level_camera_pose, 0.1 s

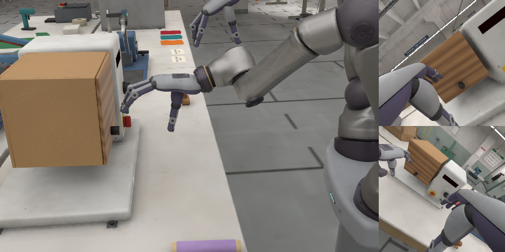R 74 283 1207, 0 100 0, -100 0 -6, 106, tips 16 -12 136, 28 115 137, 6 116 138, -18 116 134. L -112 392 906, -53 84 -4, 84 53 6, 106, tips 17 12 136, 28 -115 137, 5 -116 138, -18 -116 134. Camera 1451, -1 42 91, 100 3 0
R518571552500600500400500494106t500500500i500500500m500500500r500500500 L472598477447584496584553506106t500500500i500500500m500500500r500500500

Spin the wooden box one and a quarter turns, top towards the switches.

R519571552 L470581476443582496582558506106
